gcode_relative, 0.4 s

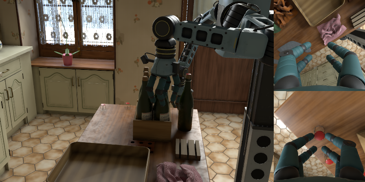R 273 -359 40, 0 -1 -100, 50 87 0, 25, tips 18 -20 131, 19 21 131, -19 13 129, -19 -14 129. L 307 439 393, 0 0 -100, -52 -85 0, 38, tips 19 27 131, 19 -27 131, -19 -27 131, -19 26 131. Base. Camera 245 1291 724, 16 -93 -34, -98 -17 1

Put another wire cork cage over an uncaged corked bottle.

T1 G91 G1 X0.5 Y1.4 Z43.5 A0.0 B0.1 C2.2 S10.0
T2 G91 G1 X0.0 Y0.0 Z0.0 A0.0 B0.0 C0.0 S38.2
